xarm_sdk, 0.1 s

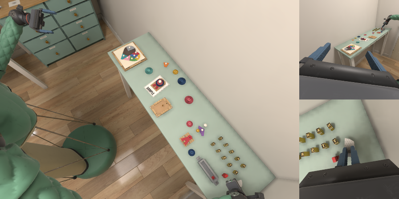R 454 -1007 48, 45 -26 -86, -50 -87 0, 12. L 570 369 268, 49 -87 -7, -82 -43 -37, 110. Base. Camera 288 -581 936, 30 23 -92, 59 -81 -1
right.set_servo_cartesian([454.3, -1006.8, 47.6, -179.9, -31.1, -30.0])
right.set_gripper_position(90)
left.set_servo_cartesian([570.4, 368.7, 268.2, -101.0, -68.0, -140.7])
left.set_gripper_position(850)
base.move(0.0, 0.0, 0.0)

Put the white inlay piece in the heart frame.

right.set_servo_cartesian([463.7, -982.2, 85.3, -179.8, -31.2, -29.2])
right.set_gripper_position(51)
left.set_servo_cartesian([570.3, 368.8, 268.2, -100.7, -68.1, -141.0])
